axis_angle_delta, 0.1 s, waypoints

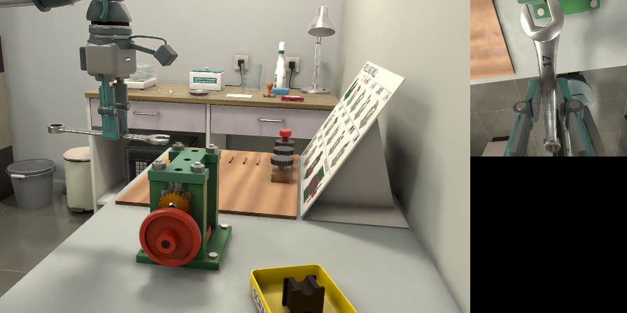R 647 94 175, 0 0 -100, -11 -99 0, 18. Base. Camera 931 -569 336, -13 95 -28, 99 14 3

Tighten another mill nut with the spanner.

position: -0.1 0.2 -1.3; rotation: 0.92 -0.23 0.31 0.3; gripper: 0.0
base: 0.0 0.0 0.0
